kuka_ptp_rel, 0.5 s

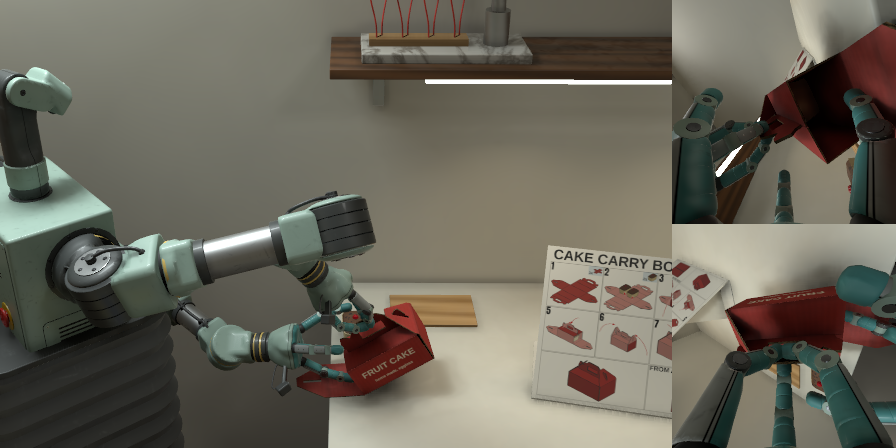R joints 109 36 -132 124 -158 91 144, 530 -260 141, 55 -30 -78, -17 87 -46, 0, tips 0 -8 147, 6 0 145, -8 5 147. L joints 40 2 -89 82 -59 -45 123, 495 -237 89, 69 -72 12, 8 -9 -99, 142, tips 0 81 147, 71 -41 147, -71 -41 146. Torso joints 437. Base. Camera -365 -1282 1102, 55 68 -48, 78 -63 0

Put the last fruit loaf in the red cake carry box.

R: PTP_REL {A1 -3.85, A2 3.46, A3 7.32, A4 -25.89, A5 36.16, A6 -12.94, A7 -33.06}
R: GRIP(11.8)
L: PTP_REL {A1 -0.03, A2 0.13, A3 0.02, A4 0.13, A5 -0.08, A6 -0.01, A7 0.06}
L: SET_thumb({thumb_x 0.0, thumb_y 1.5, thumb_z -1.2})
